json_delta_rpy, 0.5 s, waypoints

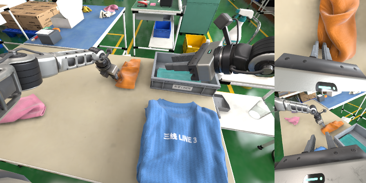R 459 -27 286, 40 80 -45, 91 -40 9, 34. L 635 256 17, 36 -16 -92, -31 -95 5, 13. Base. Head 12 49. Camera 116 16 521, 65 13 -75, 20 -98 0

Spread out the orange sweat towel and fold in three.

{"right": {"position": {"x": 0.6, "y": 0.3, "z": -0.3}}, "left": {"position": {"x": -1.6, "y": 1.4, "z": 9.2}, "rotation": {"roll": 0.9, "pitch": 0.0, "yaw": 0.0}, "grip": 0.06}, "base": {"forward": 0.1, "left": 0.0, "turn_left": 0.0}}
